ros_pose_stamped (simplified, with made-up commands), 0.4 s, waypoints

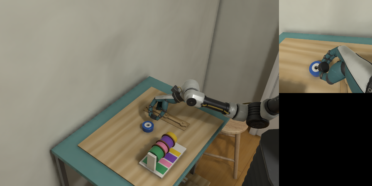R 568 -329 74, 34 50 -80, 80 -60 -4, 26, tips 15 25 124, 24 66 125, 6 67 125, -10 41 57, -22 41 51. Base. Camera 501 689 1021, 11 -78 -62, -99 -15 2
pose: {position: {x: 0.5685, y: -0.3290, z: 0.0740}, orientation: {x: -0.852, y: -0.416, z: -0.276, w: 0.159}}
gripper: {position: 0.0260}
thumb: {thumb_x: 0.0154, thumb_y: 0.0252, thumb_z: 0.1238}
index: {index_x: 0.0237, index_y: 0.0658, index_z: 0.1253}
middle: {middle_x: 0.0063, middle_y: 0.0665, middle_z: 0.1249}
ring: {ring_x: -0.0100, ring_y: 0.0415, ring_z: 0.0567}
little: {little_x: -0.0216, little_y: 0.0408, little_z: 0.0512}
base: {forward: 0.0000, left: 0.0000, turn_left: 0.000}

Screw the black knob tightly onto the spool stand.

pose: {position: {x: 0.4913, y: -0.2802, z: 0.0886}, orientation: {x: -0.788, y: -0.247, z: -0.408, w: 0.390}}
gripper: {position: 0.0110}
thumb: {thumb_x: 0.0164, thumb_y: 0.0378, thumb_z: 0.1208}
index: {index_x: 0.0225, index_y: 0.0599, index_z: 0.1240}
middle: {middle_x: 0.0062, middle_y: 0.0611, middle_z: 0.1230}
ring: {ring_x: -0.0100, ring_y: 0.0429, ring_z: 0.0558}
little: {little_x: -0.0212, little_y: 0.0408, little_z: 0.0511}
